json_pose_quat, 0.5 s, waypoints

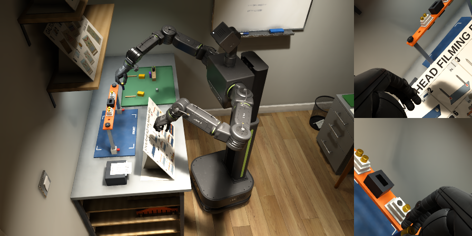R 637 -237 322, 1 0 -100, 100 -8 1, 6, tips 12 29 104, 20 46 105, 5 48 105, -9 36 47, -18 35 43. L 511 214 319, 0 1 -100, -90 44 0, 23, tips 12 -21 105, 20 -57 106, 6 -57 106, -8 -34 55, -18 -33 50. Base. Camera 745 1220 1386, -21 -69 -69, -95 31 -2
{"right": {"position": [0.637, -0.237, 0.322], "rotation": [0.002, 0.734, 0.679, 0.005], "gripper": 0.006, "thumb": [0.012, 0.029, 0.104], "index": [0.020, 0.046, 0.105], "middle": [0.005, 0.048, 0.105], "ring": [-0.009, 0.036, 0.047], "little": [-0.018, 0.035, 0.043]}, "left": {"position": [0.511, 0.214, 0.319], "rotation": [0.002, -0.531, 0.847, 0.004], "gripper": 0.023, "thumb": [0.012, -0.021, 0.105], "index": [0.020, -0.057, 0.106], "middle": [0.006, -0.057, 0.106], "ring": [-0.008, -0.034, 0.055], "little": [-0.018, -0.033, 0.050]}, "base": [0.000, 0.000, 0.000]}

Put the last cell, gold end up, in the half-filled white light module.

{"right": {"position": [0.637, -0.232, 0.324], "rotation": [0.003, 0.734, 0.680, 0.004], "gripper": 0.000, "thumb": [0.013, 0.040, 0.101], "index": [0.019, 0.040, 0.103], "middle": [0.005, 0.041, 0.101]}, "left": {"position": [0.511, 0.218, 0.319], "rotation": [0.001, -0.532, 0.847, 0.003], "gripper": 0.024, "thumb": [0.012, -0.022, 0.105], "ring": [-0.008, -0.034, 0.054]}}
